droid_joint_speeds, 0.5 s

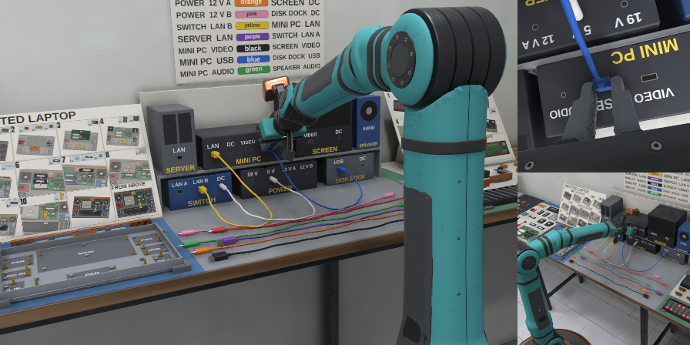R joints 11 -2 109 22 18 -26, 800 -116 144, 83 -4 -55, 5 100 0, 16. Camera -426 499 415, 88 -42 -24, -44 -90 -4

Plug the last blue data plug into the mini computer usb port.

[0.00, 0.00, 0.00, -0.01, 0.01, 0.01, 0.72]
